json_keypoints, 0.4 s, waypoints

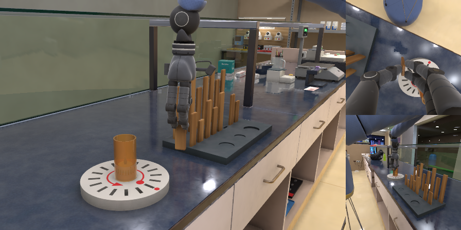R 597 131 167, -1 5 -100, -22 97 5, 3, tips 0 -13 176, 15 12 178, -15 12 178. Base. Camera 222 863 423, 46 -84 -28, -87 -49 2
{"arm": {"points": [598.9, 124.9, 286.8, 599.9, 119.5, 166.4, 594.9, 142.0, 167.6], "thumb": [0.0, -13.4, 175.9], "index": [15.2, 12.2, 177.6], "middle": [-15.2, 12.1, 177.8]}, "base": [0.0, 0.0, 0.000]}

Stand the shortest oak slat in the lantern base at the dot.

{"arm": {"points": [607.9, 237.6, 267.6, 608.3, 234.3, 147.3, 609.5, 254.2, 148.4], "thumb": [0.0, -3.7, 171.7], "index": [15.2, 4.8, 174.5], "middle": [-15.2, 4.9, 174.5]}, "base": [0.0, -0.1, 0.000]}
